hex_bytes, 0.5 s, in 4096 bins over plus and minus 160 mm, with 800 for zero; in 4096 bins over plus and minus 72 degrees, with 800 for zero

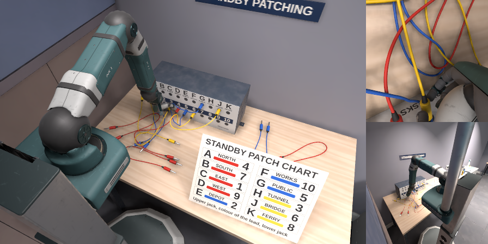R -106 908 873, 72 59 37, -69 65 30, 9, tips 17 29 108, 18 64 108, 7 43 70. Base. Camera 963, -3 76 65, 100 5 0

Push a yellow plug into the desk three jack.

88781177E8117E584CE9E8108107E48008008007F380682E7FC800800
